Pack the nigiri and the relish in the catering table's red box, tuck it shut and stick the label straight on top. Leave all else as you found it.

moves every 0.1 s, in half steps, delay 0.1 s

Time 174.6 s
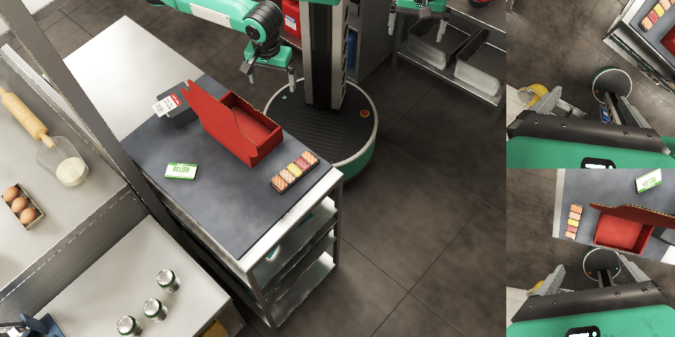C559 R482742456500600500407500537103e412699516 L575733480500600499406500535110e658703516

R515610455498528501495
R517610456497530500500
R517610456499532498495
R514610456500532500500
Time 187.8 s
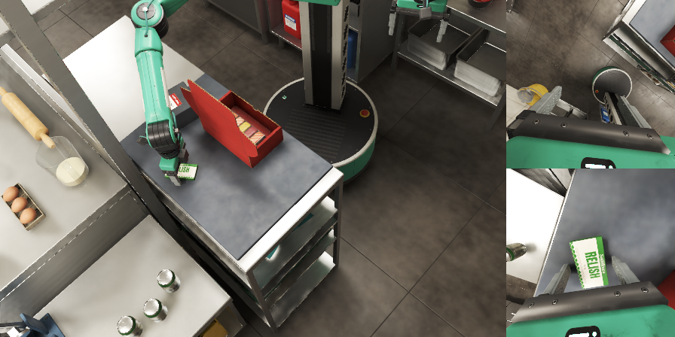C559 R399819439500600500517500599080e390738528 L576734479499600500406500535110e658704516

hold
hold
hold
hold
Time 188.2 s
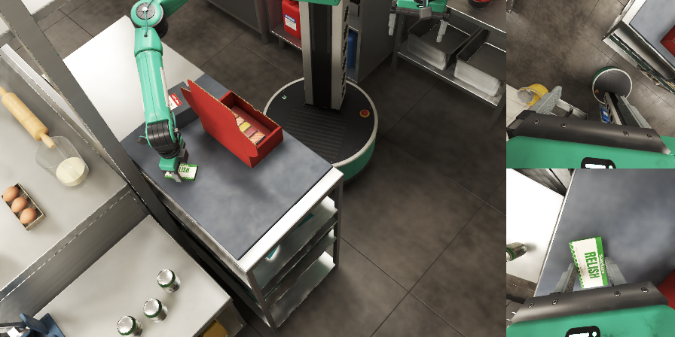C559 R399819439500600500517500599054e389738528 L576734479499600500406500535110e658704516

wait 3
R499474506
R499448506500504500500
R499418508500506500500e487450505
R504402512500508500500e485444504
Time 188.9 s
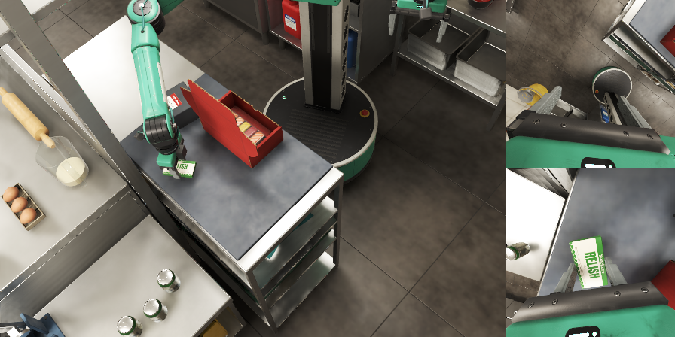C559 R399812439500600500518500598054e388735529 L576734479499600500406500535110e658704516

R504390515500508500500
R509392518502510499500
R512392521502512499500
R518394524500512500500
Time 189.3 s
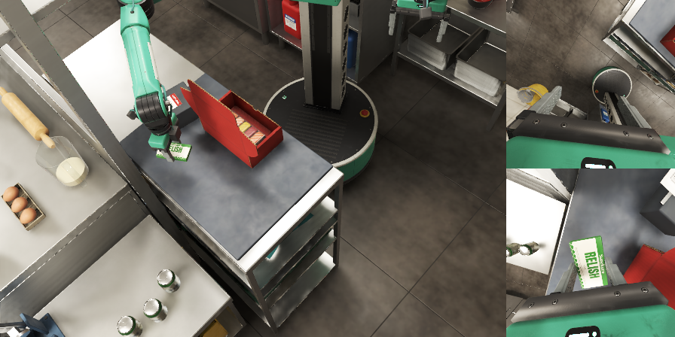C559 R401790442500600500525500597054e383722533 L576734479499600500406500535110e658704516

R523394526500512500500
R528396529500512500500
R532402534501514502500
R537404537502514499500
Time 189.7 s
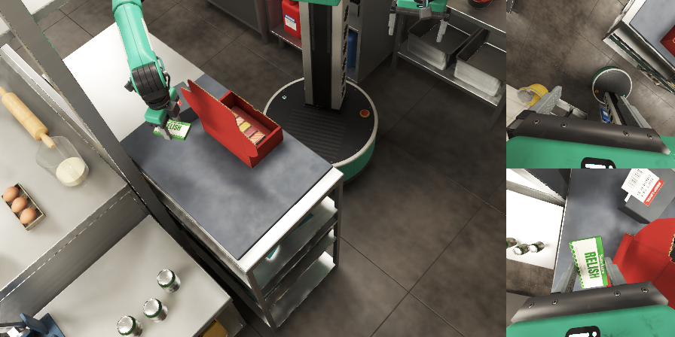C559 R406768447500600499534501594054e380711537 L576734479499600500406500535110e658704516

R544408540502514499500
R552414543500514500500e501452512
R560424547500516500500e503454510
R568434551500516500500e505460509
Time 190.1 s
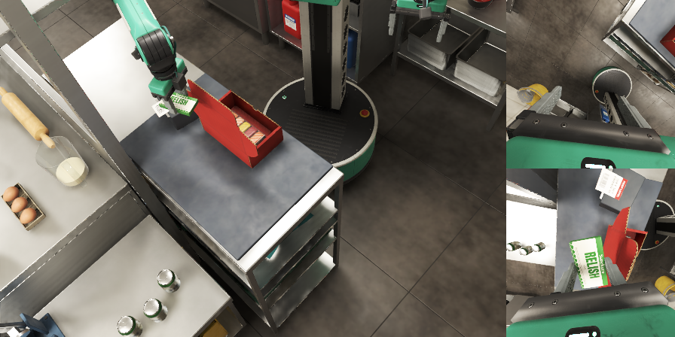C559 R416750456500600499544501590054e379701541 L576733479500600500406500535110e658704516

R577454556502514499500e505472506
R584476559502514499500e508476501
R584506556502516499500e508492494
R582534550500516500500e509504488
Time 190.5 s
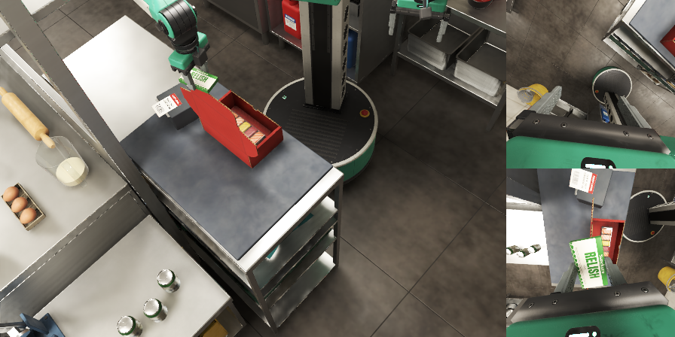C559 R431742465500600500552500585054e379694543 L576734479499600500406500535110e658704516

R570564541500514500500
R557580531500512500500
R543592522500512497500
R532600515500512497500
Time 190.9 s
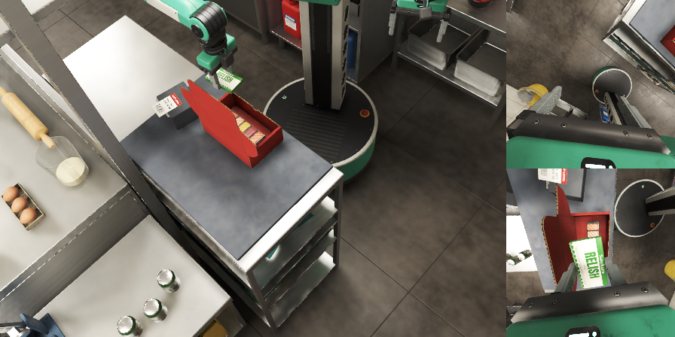C559 R448756474499600500562500579054e381697540 L576734479499600500406500535110e658704516

R519604508500512500500
R510604503500510500500e507546479
R503604498499510498500e506546482
R499600496497508500500
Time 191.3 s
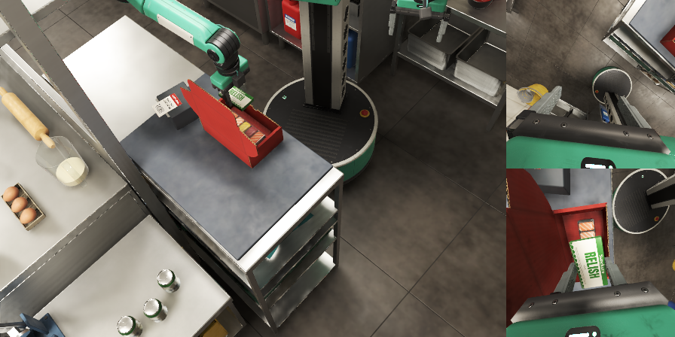C559 R451778475500600501568499573054e382707536 L576734479499600500406500535110e658704516

R495580497498506501500
R493556498500504500500
R494528499
hold
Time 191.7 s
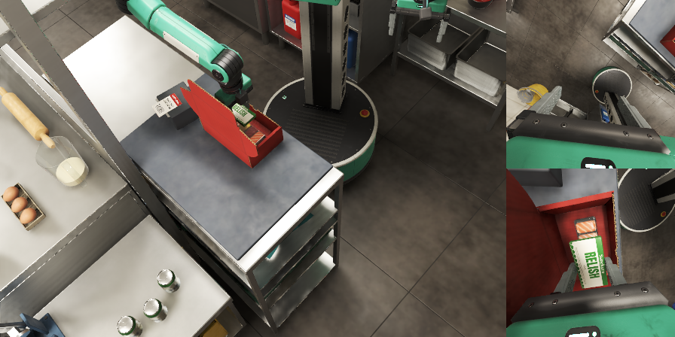C559 R451794474500600501571500570054e383715533 L576734479499600500406500535110e658704516

hold
hold
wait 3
R498496504
hold
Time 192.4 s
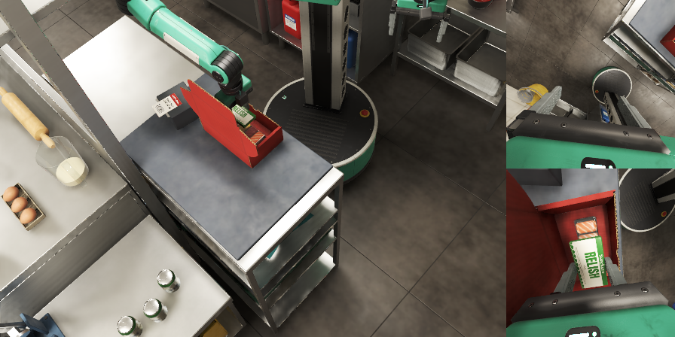C559 R450794473500600500571500570054e383716533 L576734479499600500406500535110e658704516

hold
hold
R498522501
R497546500
R496562501
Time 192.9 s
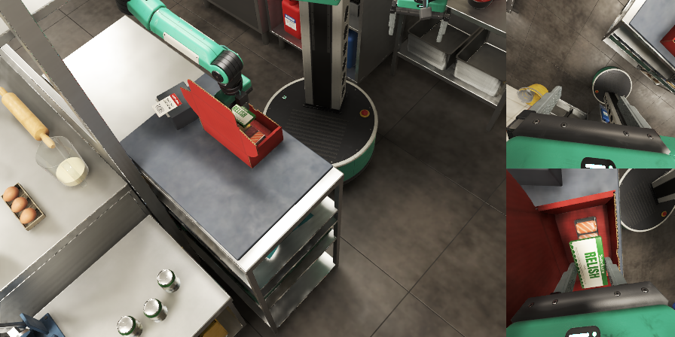C559 R450796473500600500571500570054e383717533 L576734479499600500406500535110e658704516

R498562501
R498550504
R500534503
R500514503
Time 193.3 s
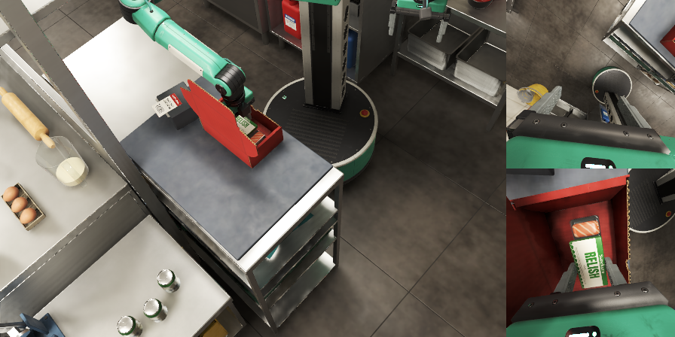C559 R450809473500600501571500570054e384724532 L576734479499600500406500535110e658704516

R500504503497502500517
hold
R497498502500500500500
hold
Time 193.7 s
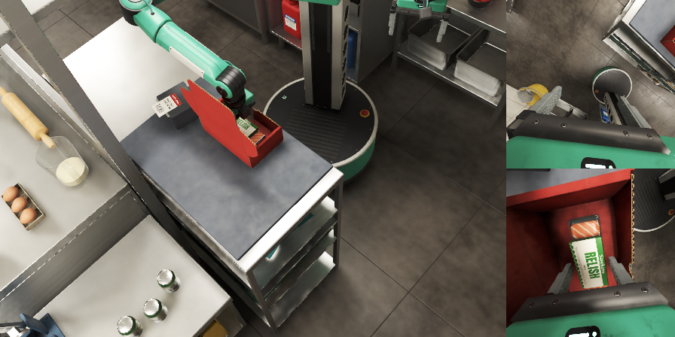C559 R450811473500600499572500570071e384725532 L576734479499600500406500535110e658704516

R500498503
hold
hold
hold
R498476504
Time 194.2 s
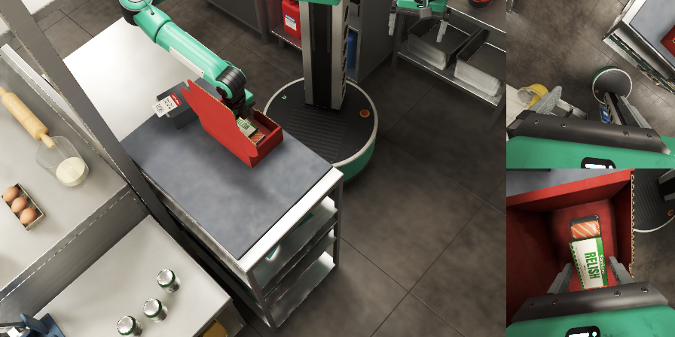C559 R450811473500600500571500570071e384725532 L576734479499600500406500535110e658704516

R496450508499500498500e492470509
R494418515498500497500e484452518
R490398523498500497500
R483388531496500495500
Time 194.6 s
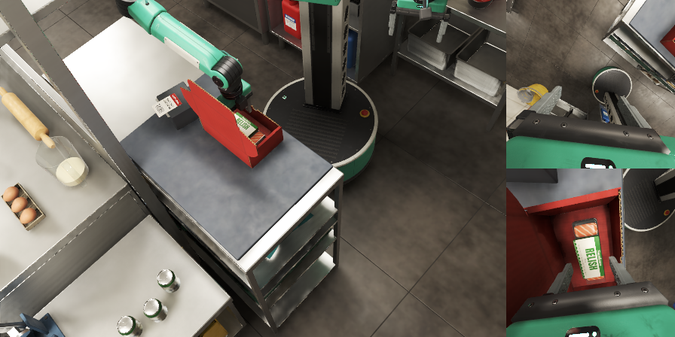C559 R449798475501600499571500570071e382719534 L576734479499600500406500535110e658704516

R480386536496500495491
R472390539496500495500
R464394541496500495486
R448402541496500495500e460460572
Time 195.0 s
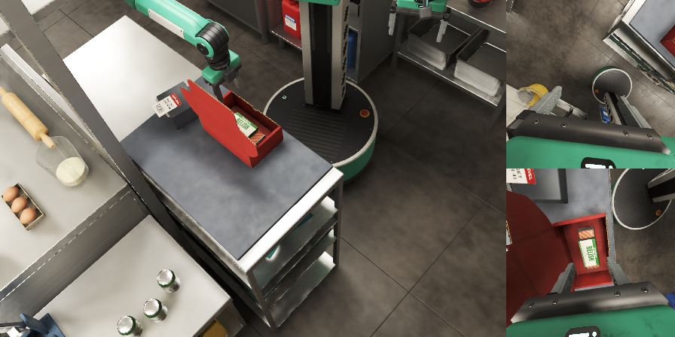C559 R446778481504600496571500570062e374708545 L576734479499600500406500535110e658704516

R431412539496500495486
R411434529496500495500
R396460516496500495491
R392492501498500497500
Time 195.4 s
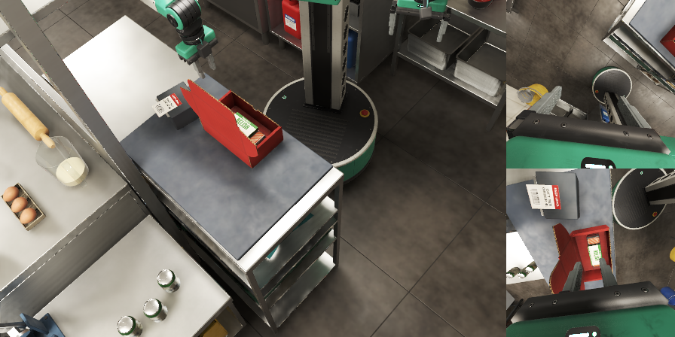C559 R429759489508599492571500570025e365703562 L576734480499600500406500535110e658704516

R399518490498500497500
R429534487e488520524
R460536488
R485520494
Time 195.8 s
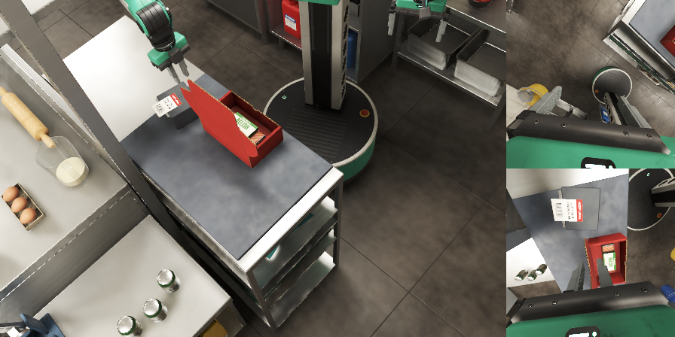C559 R411762487510599490571499570024e359707573 L575734479500600500406500535110e658704516

R496506501
hold
hold
hold
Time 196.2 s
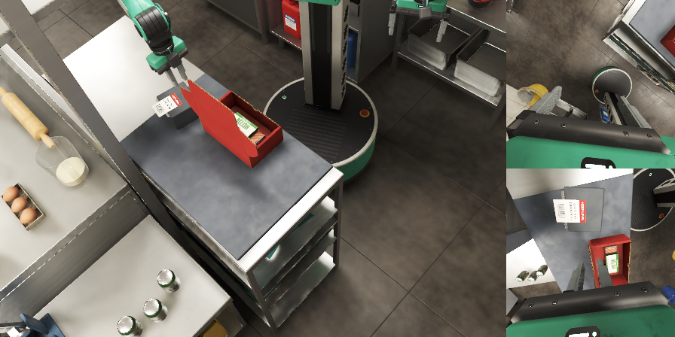C559 R409765486510599490571500570024e359708573 L576734479499600500406500535110e658704516

hold
R501498502
R503498500
hold
hold
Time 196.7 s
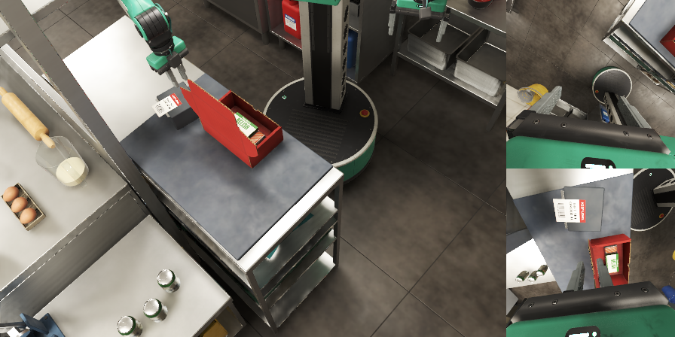C559 R410765486510599490571500570024e359708573 L576734479500600500406500535110e658704516

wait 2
L499496498500502500500
L497492490499506498500
R500500503 L496486478498510497500
L490480467496514495500
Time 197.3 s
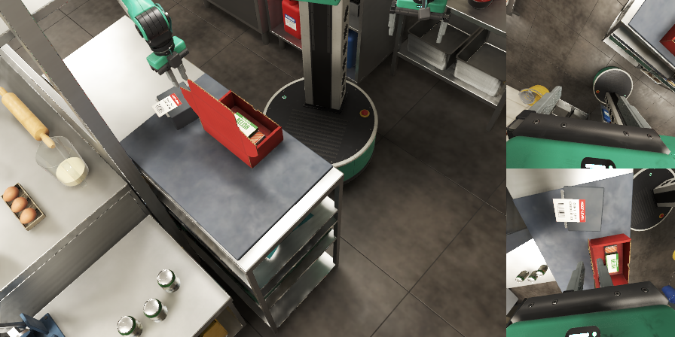C559 R410765486510599490571500570024e359708573 L575733478500600499407501538110e658703516

L485476458493518495500e475466471
L481472449493524495500e467464465
L474472441495530494500e460462458
L462470436494534492500e451458450
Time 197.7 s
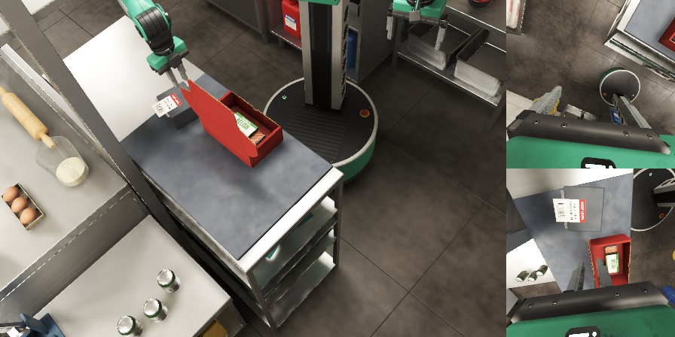C559 R410765486510599490571500570024e359708573 L572728467504600495414505551110e653696510

L450470430494538492500e442460442
L438472427495544494500e432464436
L425478424496550495500e423474431
L410484423496552495500e414482425
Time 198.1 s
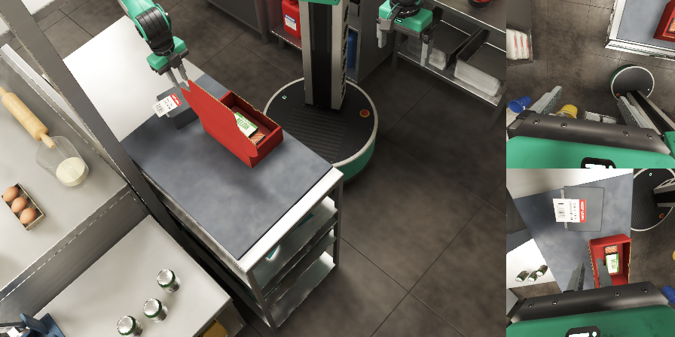C559 R410765486510599490571500570024e359708573 L560722452507599491434511574110e641687499

L396494426498556497500e403492421
L385504430499560498500e397506421
L377516437501560502500e390522421
L368528446505560503500e385536425
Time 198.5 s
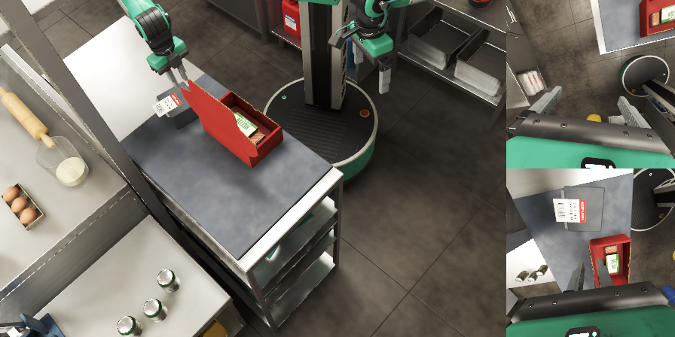C559 R410765486510599490571500570024e359708573 L537722436504599488470512595110e622685483

L365540454507562505500e385550430
L363550465507560509500e385562438
L366560475509558511500e388572448
L372568486510554513500e391576458
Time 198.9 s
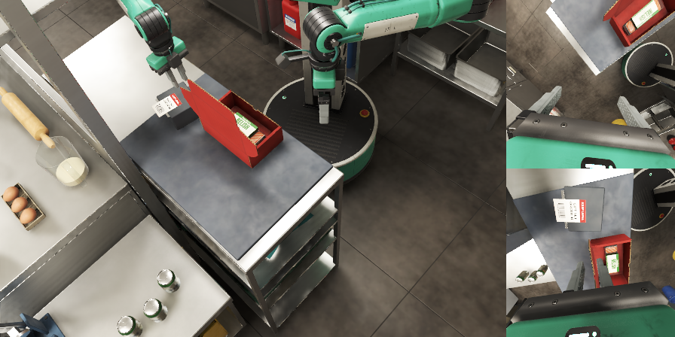C559 R409765486510599490571500570024e359708573 L512729428497600493508507599110e598695469

L379572495512550516500e396580467
L388574504512546516500e403584477
L401574509512542516500e410586486
L413572515512538516500e422578495
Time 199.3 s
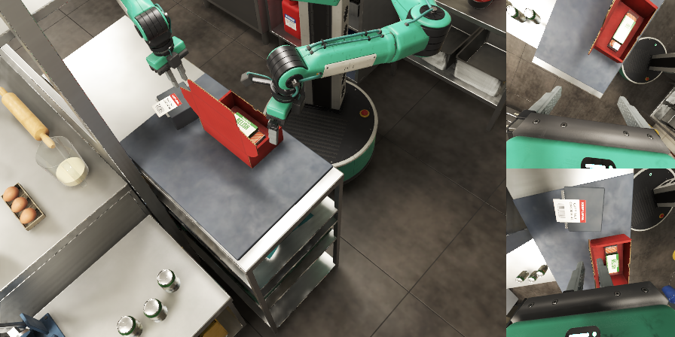C559 R409765486510599490571500570024e359708573 L486744426487599506544501590110e576711461

Re502502493 L425568518512532516500e432572500
L436560519510526515500e438562502
L449554519509520511500e451558508
L462542517507516509500
